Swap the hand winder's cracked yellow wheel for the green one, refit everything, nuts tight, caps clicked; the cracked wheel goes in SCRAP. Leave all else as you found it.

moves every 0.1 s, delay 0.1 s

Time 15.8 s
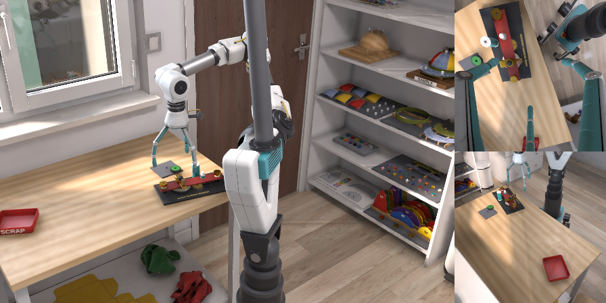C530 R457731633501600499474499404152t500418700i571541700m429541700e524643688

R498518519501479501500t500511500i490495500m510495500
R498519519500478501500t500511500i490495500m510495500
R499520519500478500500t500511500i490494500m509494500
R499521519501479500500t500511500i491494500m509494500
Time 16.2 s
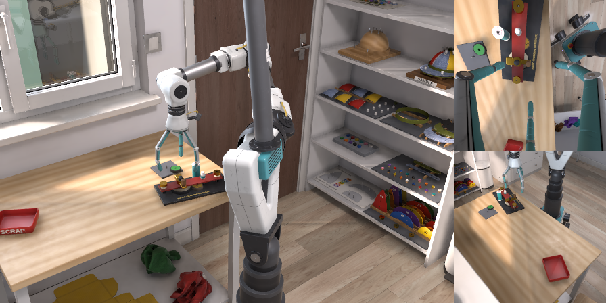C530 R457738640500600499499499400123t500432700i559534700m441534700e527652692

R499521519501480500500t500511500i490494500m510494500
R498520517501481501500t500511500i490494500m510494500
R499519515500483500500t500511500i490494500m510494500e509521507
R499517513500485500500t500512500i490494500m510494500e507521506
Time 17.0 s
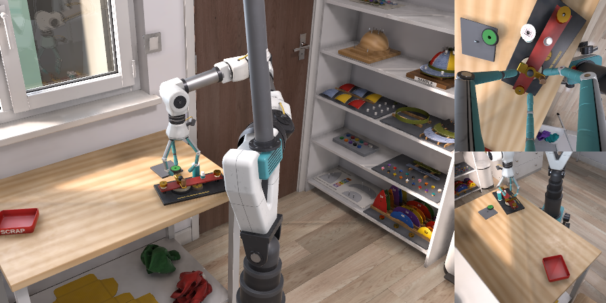C530 R456752651500600500537500407061t500463687i532518689m468518689e530663696

R501524499t500511486i491495483m509495483
R501521498500500500500t500499500i501501500m499501500
R500516498t500509496i491495495m509495495
R500511498t500503499i497498498m503498498
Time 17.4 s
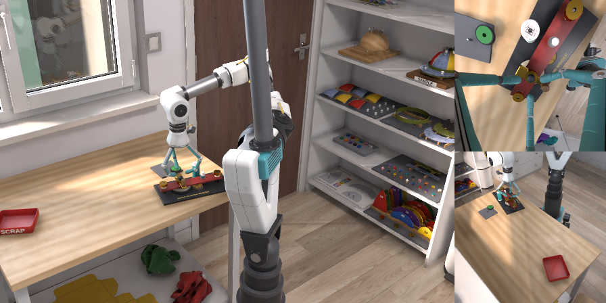C530 R456760651500600500539500408045t500472669i525515672m475515672e529666696

R500506498t500501498i499499496m501499496
Rt500499502i501500501m499500501
R501500499t500501501
Ri498499500m502499500
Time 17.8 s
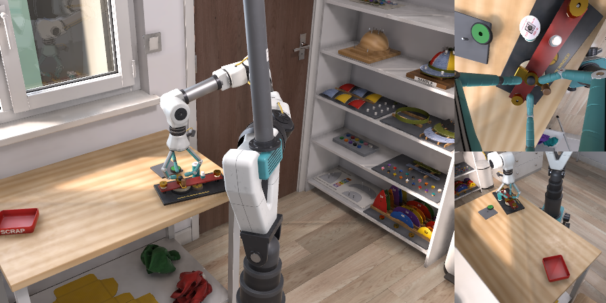C530 R456763651500600500539500408036t500476668i521512668m479512668e528667697

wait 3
R500498498
R500497497
hold
hold
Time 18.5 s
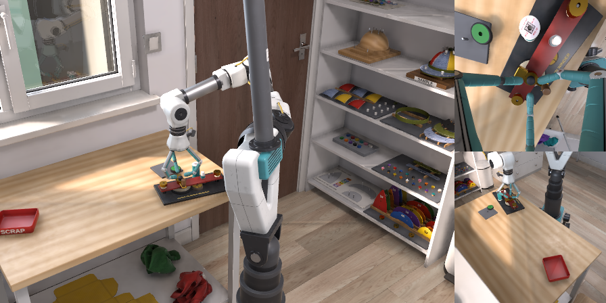C530 R456762651500600500538500408032t500478668i520511667m480511667e528667697

hold
R502505500t500502500i498499500m501499500
R504510500t500505500i496498500m504498500
R504513500t500505500i496498500
R502511500t500505500i496498500m504498500
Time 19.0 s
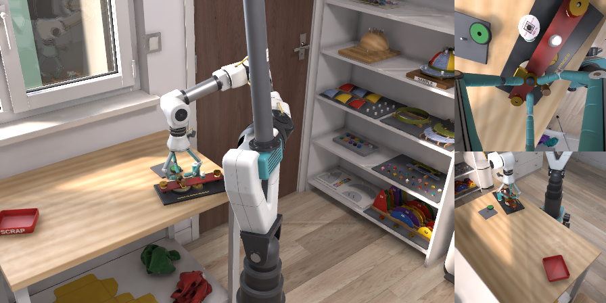C530 R456765651500600500539500408026t500481668i517510667m482510667e529669697

R501507499t500505500i496498500m504498500
Rt500505500i496498500m504498500e503508501
Rt500499500i496497500m504498500
Rt500499500i496497500m504497500
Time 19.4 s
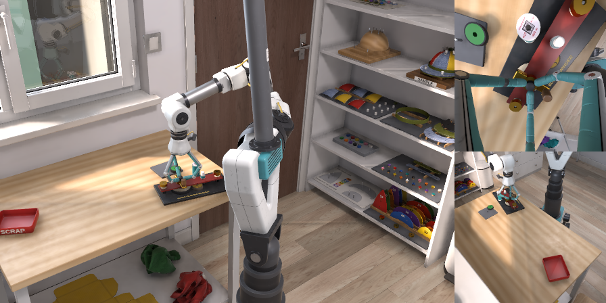C530 R456767651500600500538500408017t500486667i513508667m487508667e528670697

Ri501500500m501500500
Rt500509496i492496495m508495495
Rt500517490i482490488m517490488
Rt500523485i475486482m524486482
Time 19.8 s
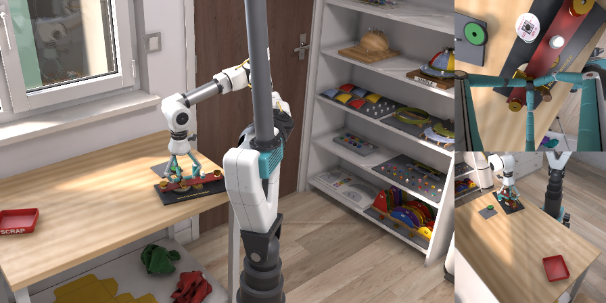C530 R457767651500600500538500408015t500486667i512507667m489506667e529671697

R501498498t500521486i477486483
R501495498
R501493498
R501491498
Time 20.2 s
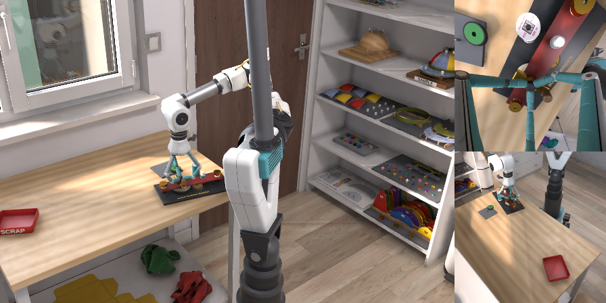C530 R456767651500600500539500408012t500488665i511507666m489506666e529671697

R501489498
R501490498t500518489i476485482
R500491499t500516491
R500491499
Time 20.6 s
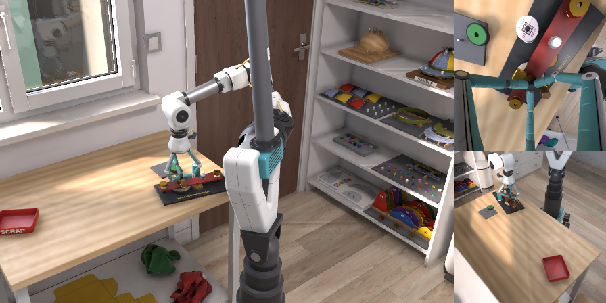C530 R457765651500600500539500408011t500490663i511508666m489506667e529670697

R500490499
R501491499
R500493499
Rt500516492i477484482m524487481
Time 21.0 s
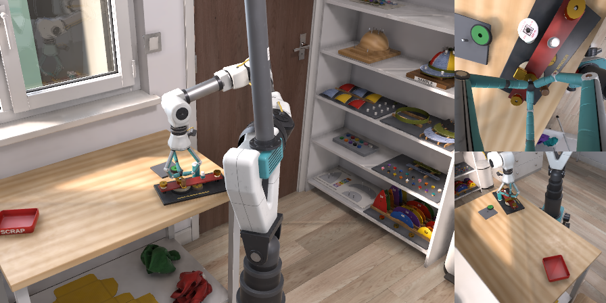C530 R457762651500600500539500408011t500490663i511507666m489506667e530669697

hold
hold
R488497508t500514494i479486484m523488484
R475495518t500511496i482488487m519491487
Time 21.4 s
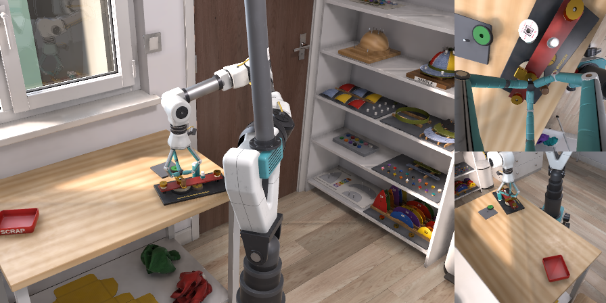C530 R457761651500600500539500408011t500489664i511507666m489506667e530669697

R459499530t500509497i485489489m517492488
R450505537t500508498i486490491m515493490
R444511541500500500500t500507498i488491492m513494491e466502495
R443515542i489492492m512495492e462503493
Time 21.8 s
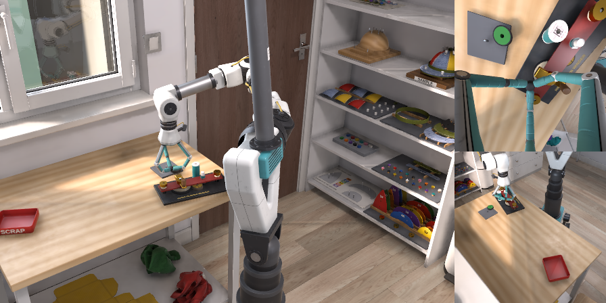C530 R445761660500600500539500408012t500487666i511506667m489506667e523669696

R443518542t500507497i489493493m511496493
R444520541i490494493m510496493
R445523540500500501500i490494494m509496494
R448525538
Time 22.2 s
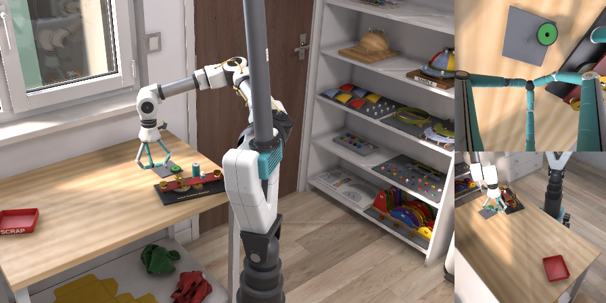C530 R425767675501600499538499408013t500486667i512506667m490506666e508671693

R455527533
R465527526
R479521515t500507497i491494494m508496495
R490513506
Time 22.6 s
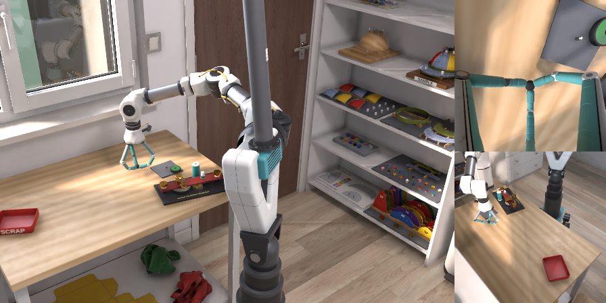C530 R408777688501600498538498408013t500486667i512506667m490506666e494679688

R498506501
hold
R501501499
hold
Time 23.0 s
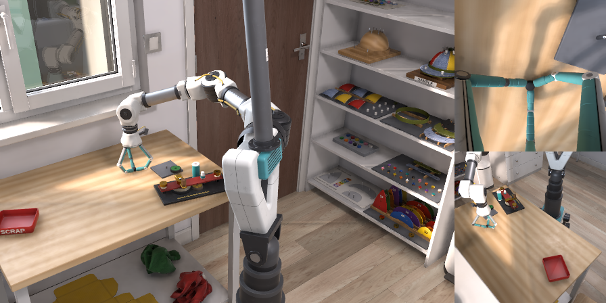C530 R405781690500600499538499408013t500487667i512506667m490507666e491682687

hold
Rt500503499i495497498m504497498
Rt500500501i499500500m500499500
Rt500499500i501500500m499500500
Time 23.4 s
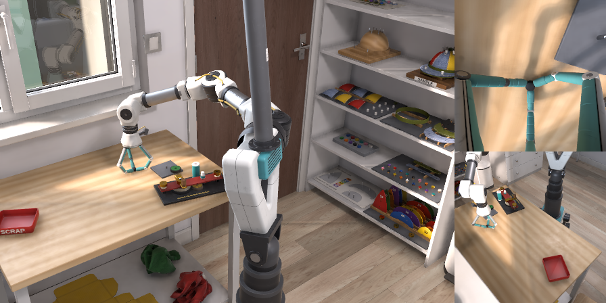C530 R405781690500600499538499408013t500487667i512506667m490507666e491682687

Rt500498500i501500500m499501500
Rt500497500i502500500m499501500
Rt500496501i502501500m498501500
Rt500491501i507504500m493504500
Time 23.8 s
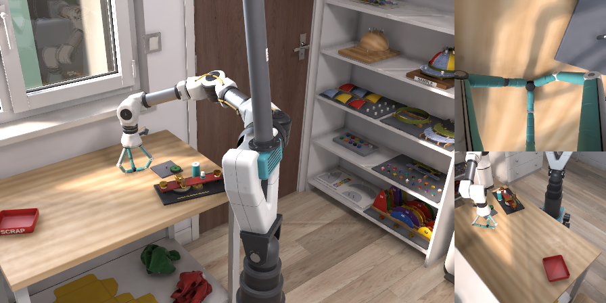C530 R405781690500600499538499408017t500485667i514507667m488508667e491682687

R501498499t500490501i505504500
R501496499t500491501m495502501
R501492499t500494501
R500486498
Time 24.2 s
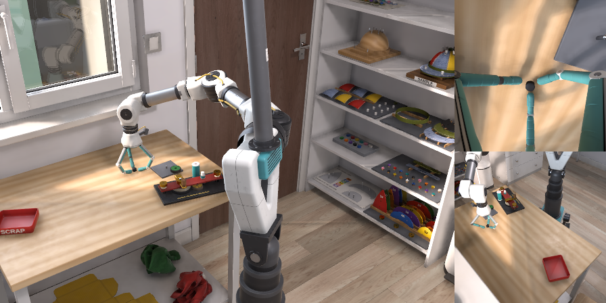C530 R406781690500600499538499408033t500475668i519511667m481511667e491681687

R500479498t500502500
R500472498t500504500
R501467499e501486500
R501473499e499487499
